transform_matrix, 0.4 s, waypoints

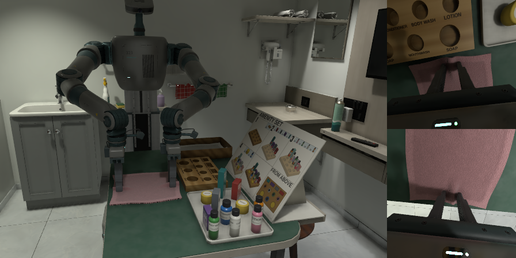R 747 -106 16, 0 0 -100, 100 0 0, 32. L 745 94 16, 0 0 -100, 100 0 0, 31. Base. Camera 1737 -34 525, -94 20 -28, 20 98 2
right matrix: -0.002 1.000 -0.001 0.747 1.000 0.001 -0.005 -0.106 -0.005 -0.001 -1.000 0.016; gripper: 0.032
left matrix: -0.001 1.000 -0.001 0.745 1.000 0.001 -0.003 0.094 -0.003 -0.001 -1.000 0.016; gripper: 0.031
base: 0.000 0.000 0.000

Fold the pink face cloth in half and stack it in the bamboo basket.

right matrix: -0.001 1.000 -0.001 0.746 1.000 0.001 -0.005 -0.106 -0.005 -0.001 -1.000 0.015; gripper: 0.026
left matrix: -0.001 1.000 -0.002 0.745 1.000 0.001 -0.003 0.093 -0.003 -0.002 -1.000 0.015; gripper: 0.026
